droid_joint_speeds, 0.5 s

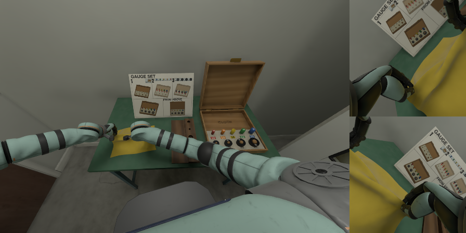R joints 40 0 -50 78 29 -107 106, 467 43 73, 0 0 -100, 98 -22 1, 0, tips 13 36 102, 18 48 104, 4 46 104. L joints 62 59 -91 96 46 -43 82, 509 229 72, 0 0 -100, -98 22 0, 0, tips 14 -37 102, 16 -48 105, 3 -42 102. Torso joints 390. Base. Head -14 49. Camera 77 -17 658, 63 -16 -76, -25 -97 1

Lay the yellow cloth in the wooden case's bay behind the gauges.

[-0.01, 0.01, 0.01, 0.02, 0.00, -0.01, 0.00, 1.00, 0.000, 0.000, 0.000, 0.000, 0.000, 0.000, 0.000, 0.000, 0.000, 0.01, 0.01, 0.00, 0.02, 0.01, -0.01, 0.00, 1.00, 0.000, 0.000, 0.000, 0.000, 0.000, 0.000, 0.000, 0.000, 0.000, 0.000, 0.000, 0.000, 0.000, 0.00, 0.00]
